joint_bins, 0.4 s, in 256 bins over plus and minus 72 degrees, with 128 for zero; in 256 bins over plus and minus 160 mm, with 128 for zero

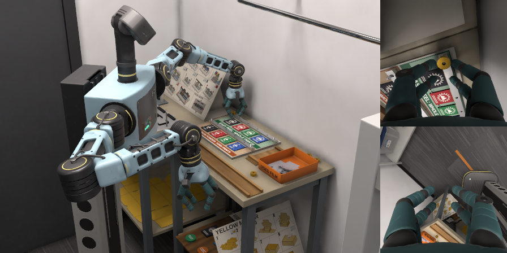R joints 89 88 -78 137 90 -91 -131, 364 -298 191, 17 0 -98, -98 0 -17, 30, tips 19 -23 131, 19 23 131, -19 23 131, -19 -23 131. L joints 20 95 -51 64 -71 65 -7, 306 688 30, 0 0 -100, 89 45 0, 27, tips 19 22 131, 19 -21 131, -19 -21 131, -19 21 131. Torso joints 735. Base. Camera 636 -1456 1018, -22 87 -44, 97 24 -2

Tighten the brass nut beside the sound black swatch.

128 128 128 128 128 128 128 69 128 128 128 128 128 128 128 128 128 128 128 128 130 122 134 119 122 134 177 60 128 128 128 128 128 128 128 128 128 128 128 128 128 128 128 128
